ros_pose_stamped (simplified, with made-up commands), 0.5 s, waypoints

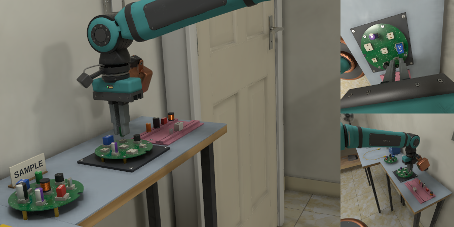R 715 37 52, 0 0 -100, 100 -10 0, 11. Camera 151 875 342, 44 -86 -25, -89 -44 -7
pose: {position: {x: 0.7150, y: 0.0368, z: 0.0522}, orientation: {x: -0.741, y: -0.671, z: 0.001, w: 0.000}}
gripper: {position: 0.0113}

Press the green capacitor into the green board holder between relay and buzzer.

pose: {position: {x: 0.7144, y: 0.0374, z: 0.0348}, orientation: {x: -0.741, y: -0.671, z: 0.001, w: 0.000}}
gripper: {position: 0.0000}
